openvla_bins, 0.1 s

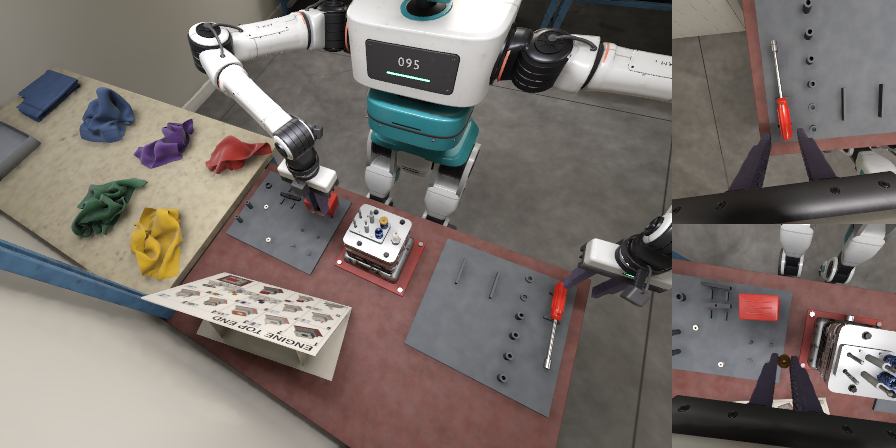R -42 -44 815, 15 45 88, 87 36 -33, 20. L 550 140 683, 15 46 87, -89 -32 32, 44. Base. Camera 866, -15 -46 -88

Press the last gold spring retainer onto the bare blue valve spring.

142 130 111 128 128 128 0 128 128 128 128 128 128 87 128 128 128
